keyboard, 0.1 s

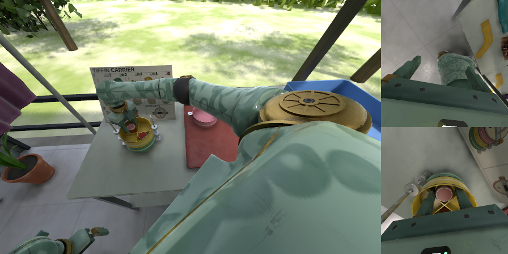R -295 492 393, 0 100 0, 40 0 92, 50. L -357 615 -58, 0 100 0, 65 0 76, 110. Base. Head -50 52. Camera 1385, 0 78 62, 100 0 0

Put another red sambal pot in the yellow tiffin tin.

R> r6
